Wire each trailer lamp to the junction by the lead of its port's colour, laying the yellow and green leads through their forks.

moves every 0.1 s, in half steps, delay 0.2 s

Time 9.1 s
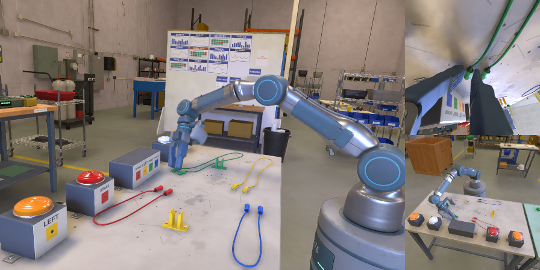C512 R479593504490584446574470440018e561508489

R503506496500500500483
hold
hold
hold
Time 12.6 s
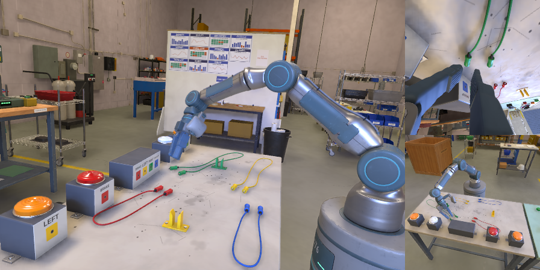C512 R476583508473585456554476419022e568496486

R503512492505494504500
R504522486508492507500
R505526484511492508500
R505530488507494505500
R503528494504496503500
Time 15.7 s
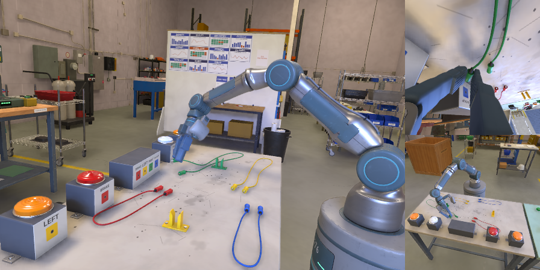C512 R479584511469585458550477417013e570495487

R531470597503534501500
R534488604503532501500
R535496606503532501500
R534498604504532500500
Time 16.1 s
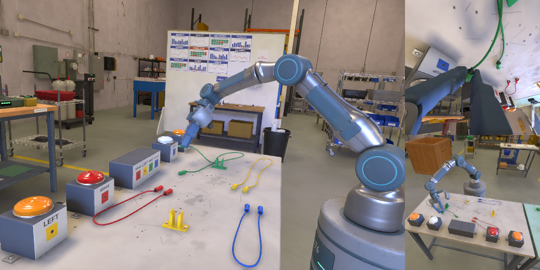C512 R484575530460586467529478407013e577490490

R534498604504532500500
R535498606505532502500
R535504606504532500500
R533514600504532500500
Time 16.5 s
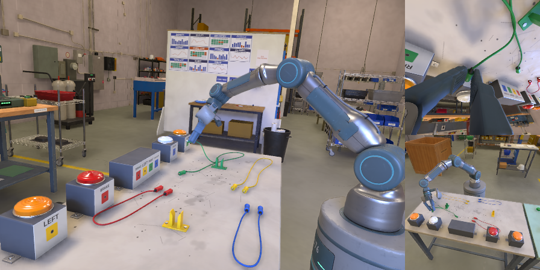C512 R491575552454586479507480402013e582492498

R530528591504532500500
R520544568503526501500
R510550545503518501500
R500544521503510501500
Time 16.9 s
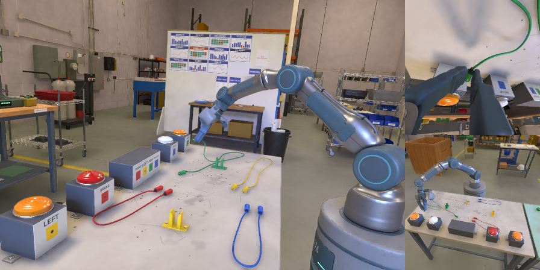C512 R497580573450586492484482403013e585498505

R496528505
R496512497
hold
hold
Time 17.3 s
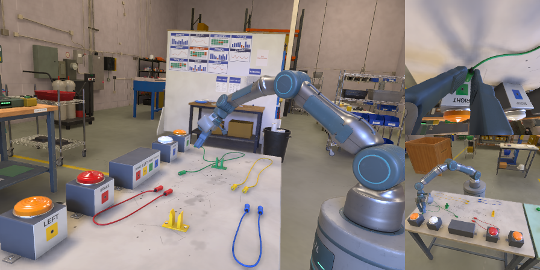C512 R497588578450586496478483404013e584502508

hold
R502496499
R500494500
R490490503
R480484506
R476484506
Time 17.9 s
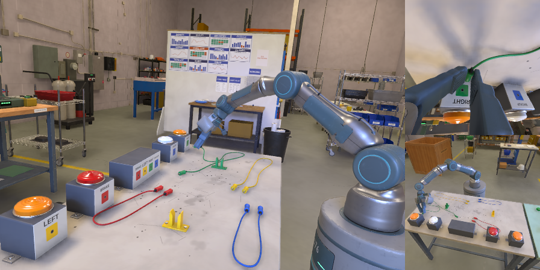C512 R496588578450586496479483404013e584503509

R479486507
R484492504
R488494504
R490496503
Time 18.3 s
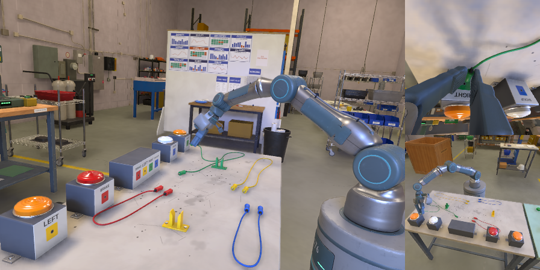C512 R492586580450586495479482404013e581507510

R489496501
R483496502
R478496505
R481498503
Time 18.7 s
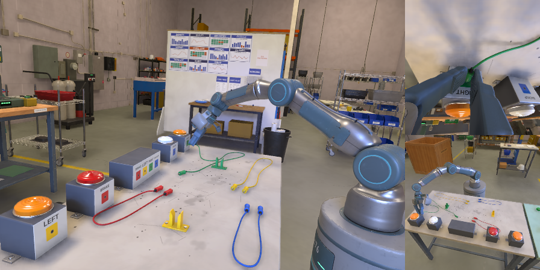C512 R490586580450587495478482404013e580510511

hold
hold
hold
R489498501
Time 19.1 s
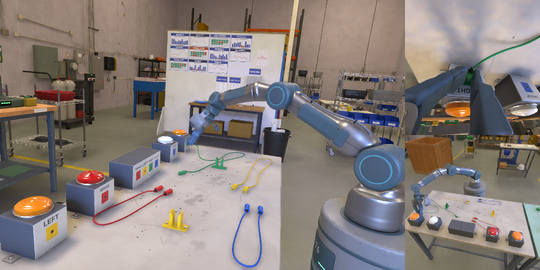C512 R488586581451587495478482404013e578514511

R480498504
R470498507
R468498508
R470498507
R484496504
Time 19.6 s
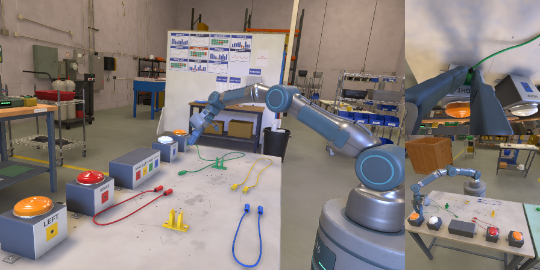C512 R488586581452588494478481404013e577517512

R499496498
R503498496
hold
hold
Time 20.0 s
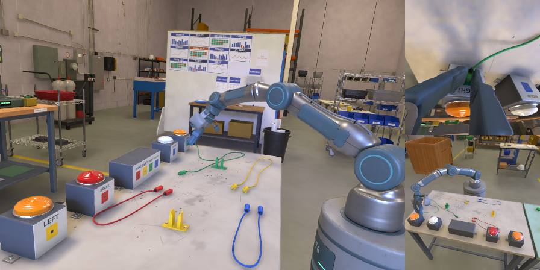C512 R488586581450587495478482404013e578514512

R504494498
hold
hold
hold
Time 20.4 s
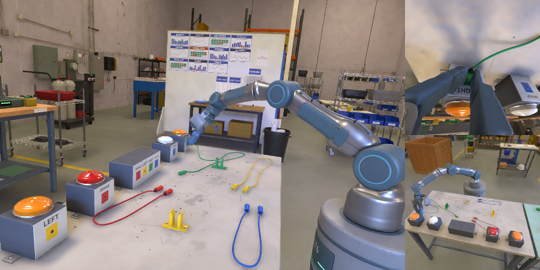C512 R488586581450586495479482404013e579512511

R503496496
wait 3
R505496497500500500510
R504496498
R503496496
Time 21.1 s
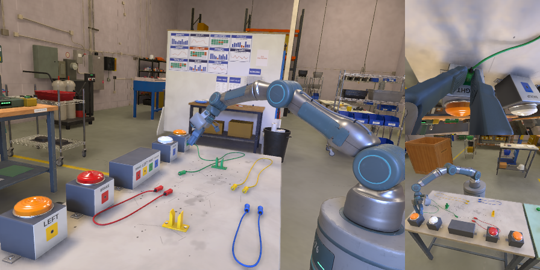C512 R488586581450586496479482404013e579512511

hold
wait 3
R503492492500498500500
R508482485500494500500
R513468468500486500500
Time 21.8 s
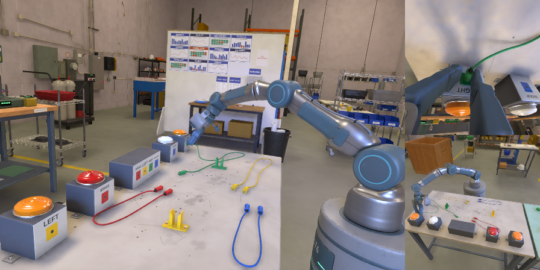C512 R488586581450586495479482404023e579512511

R520458453498478501500
R519456433496470500500
R514460416496464500500
R503472399496462500500
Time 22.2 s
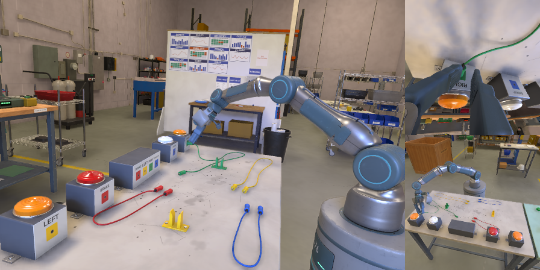C512 R490581575450586490488482402023e581506509

R496482389495462498500
R492492387495462498500
R490496386495460498500
R491496385495460498500
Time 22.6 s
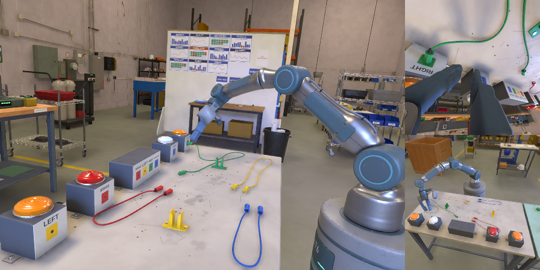C512 R491575556455586476513479403023e581497502

R490496386495460498500
R490498386495460498500
R490498387496460497500
R492502391496462497500
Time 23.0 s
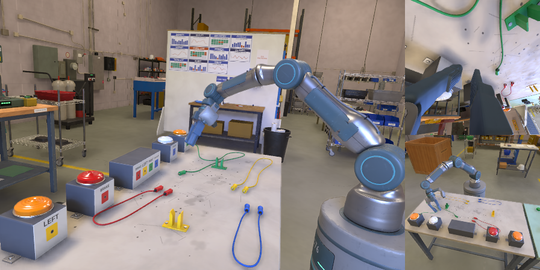C512 R489575533465585462539476411023e578493495

R493510393496462497500
R494520408495464496500
R495528426496470497500
R497526447496478497500
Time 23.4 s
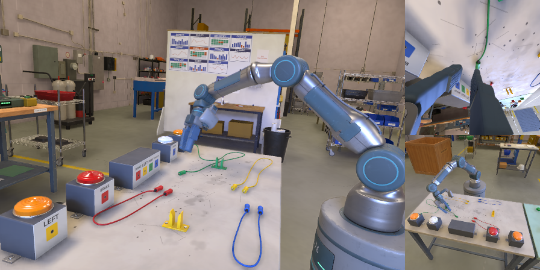C512 R487576510479585452562474426023e573491487

R501520463497486499500
R501510481498492501500
R503504492
hold
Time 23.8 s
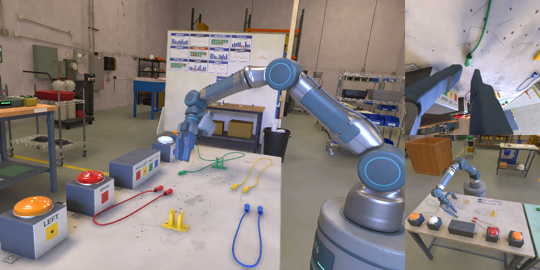C512 R486582498489584447573471439023e568494484

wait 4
R501496497
hold
hold
R502498499
R504508498500498500500
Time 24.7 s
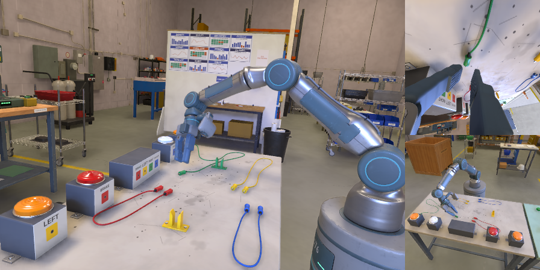C512 R486583497490584447574471440023e568495484

R504520498
R504532495
R504536495502500499495
R501532497
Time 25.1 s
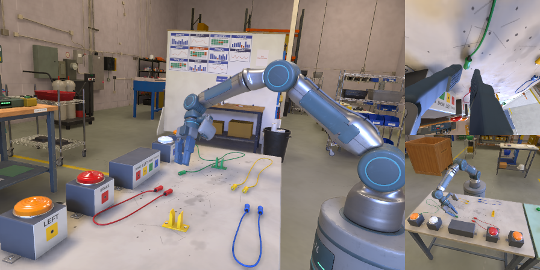C512 R486586497490584446575471441023e567496484

R500526500500498500500
R500518500
R502512499
R502504499
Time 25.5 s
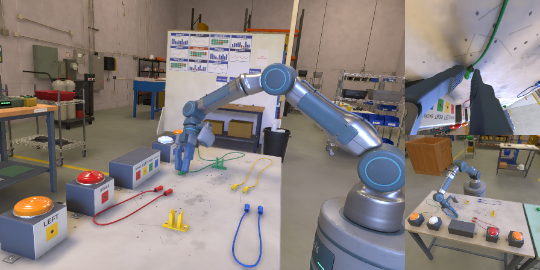C512 R486593497491584446575470441018e565499485

hold
R504504498500500500483
hold
hold
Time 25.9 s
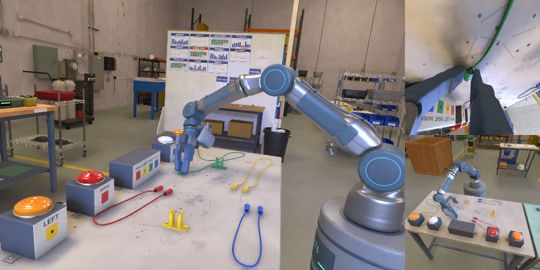C512 R486593497490584447575471441017e565499485

R503502496
hold
hold
R504490498500506500500
R506478499499512503500
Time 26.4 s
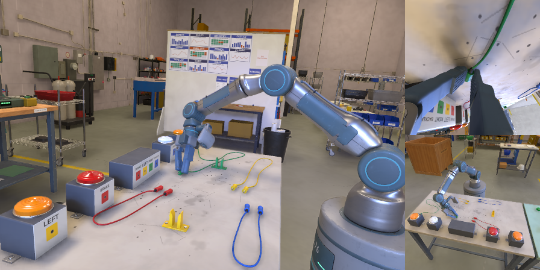C512 R486594497490584446575471441013e565500485

R510454502499518507500
R512436505498524510500
R514420509498530510500
R515412510499534507500
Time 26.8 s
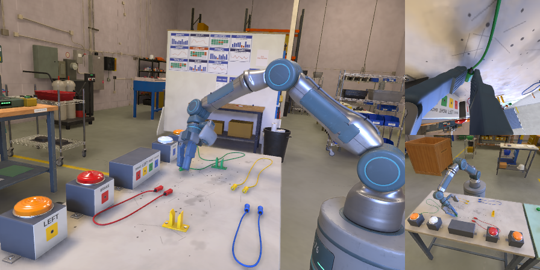C512 R487588498483583447570473434013e568495484

R515404512505536504500
R517404516509536500500
R518406518511534494500
R519410519514532488500
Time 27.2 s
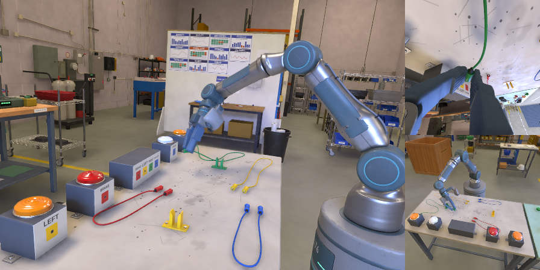C512 R490570501466583455553477418013e581481480

R518416518515528481500
R517420516515524476500
R519428515513522473500
R520434512512520471500
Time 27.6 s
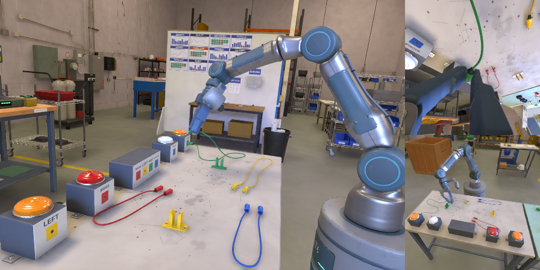C512 R494552505466590471531481407013e590471472

R521438509511518469500
R522442507508518469500
R522448504507518467500
R526452502506518468500
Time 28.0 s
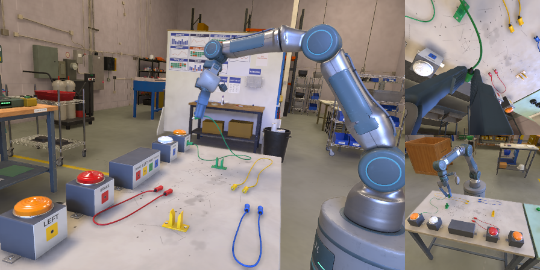C512 R497539508483597483513485402013e590470469

R526456498506518468500
R528460497504516469500
R523470492500512475500
R519482492500508482500
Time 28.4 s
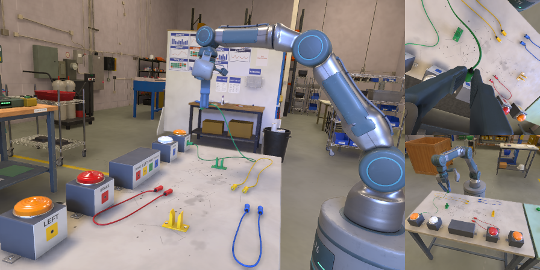C512 R502529509503599489496489401013e583474469

R512490493500506491500
hold
hold
hold
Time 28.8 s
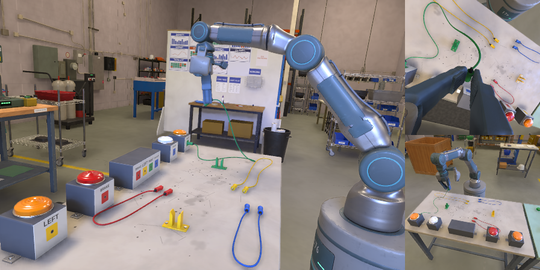C512 R505526508513598488489490401013e579478471

hold
hold
R493504499499500503500
R484512499501502506500
R470522502501504511500
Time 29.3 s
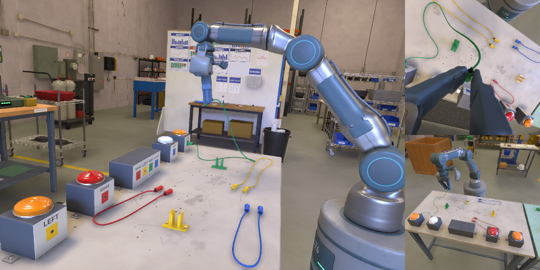C512 R505526508513598488489489401013e579478471

R460530501501504515500
R451542501500506518500
R448552500500506522500
R453556500501508524500
